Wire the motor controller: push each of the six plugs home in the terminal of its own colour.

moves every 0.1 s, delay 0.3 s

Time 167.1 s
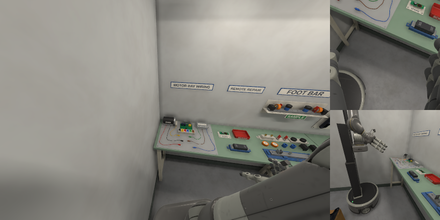C537 R625652318489567573597493521152t500408676i530590678m500590678r470590678e565533262

hold
B500500497
B500500491
B500500481
B500500472
B500500463
R500500499 B500500455
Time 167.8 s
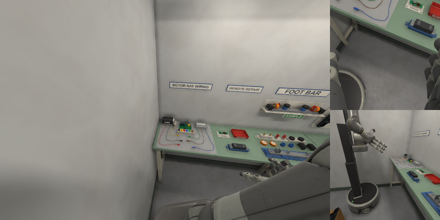C537 R625652318489567573597493522152t500408676i530590678m500590678r470590678e565533262

B500500447
R501500499 B500500440
B500500434
B500500430
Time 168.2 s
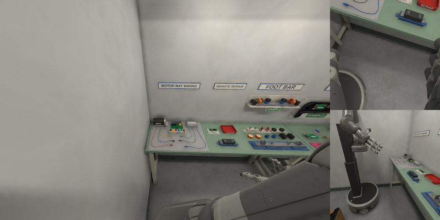C537 R625652318489567573597493522152t500408676i530590678m500590678r470590678e565533263

B500500426
B500500423
B500500420
B500500419
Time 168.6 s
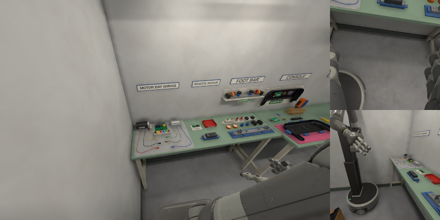C537 R625652318489567573597493522152t500408676i530590678m500590678r470590678e565533263

B500500420
B500500422
B500500424
B500500427
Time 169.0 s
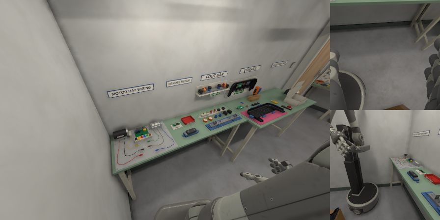C537 R625652318489567573597493522152t500408676i530590678m500590678r470590678e565533263

B500500432
B500500437
B500500443
B500500450
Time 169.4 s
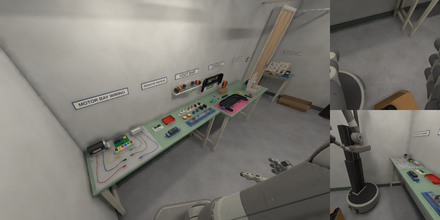C537 R625652318489567573597493522152t500408676i530590678m500590678r470590678e565533263

B500500459
B500500468
R499500501 B500500476
B500500485
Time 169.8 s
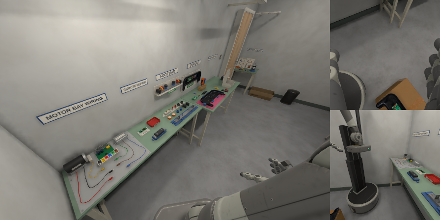C537 R625652318489567573597493522152t500408676i530590678m500590678r470590678e565533262

R499500501 B501500494
B507500499
B519500501
B533500501
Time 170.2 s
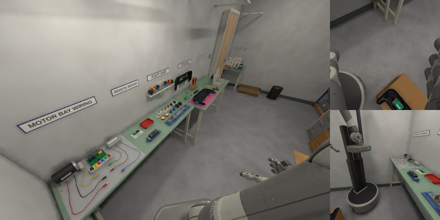C537 R625652318489567573597493522152t500408676i530590678m500590678r470590678e565533262

B544500501
B553500501
B558500501
B560500501
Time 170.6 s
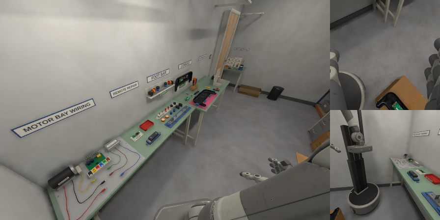C537 R625652318489567573597493521152t500408676i530590678m500590678r470590678e565533260

B559500501
B556500500
B549500500
B538500500
